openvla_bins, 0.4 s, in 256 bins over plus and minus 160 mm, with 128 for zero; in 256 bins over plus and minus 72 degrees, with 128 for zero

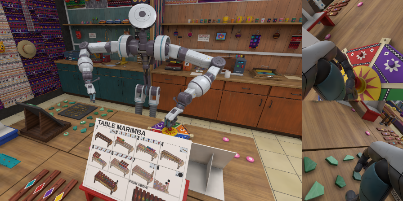R -542 9 1430, -1 91 42, 37 39 -84, 31, tips 24 22 136, 24 94 137, 9 54 93. L 147 208 1160, 1 90 44, 77 -28 57, 0, tips 23 -49 132, 29 -65 135, 9 -55 84. Base. Camera 1536, 1 -90 -43

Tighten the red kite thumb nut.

128 128 128 128 128 128 67 128 128 128 128 128 128 128 128 128 128 128 128 128 86 108 0 128 130 129 128 125 129 128 128 124 128 128 128
